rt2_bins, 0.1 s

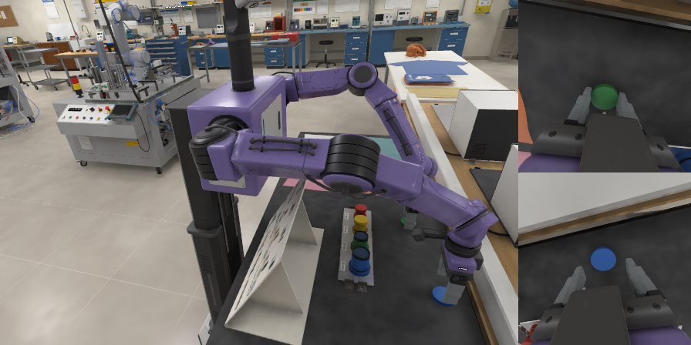R 611 -159 852, 0 0 -100, -1 -100 0, 76. L 552 131 814, 0 0 -100, -1 -100 0, 47. Base. Camera 369 -780 1502, -31 81 -50, 95 31 -7

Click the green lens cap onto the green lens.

0 128 128 128 128 128 128 49 127 127 139 128 128 128 143 128 128 128
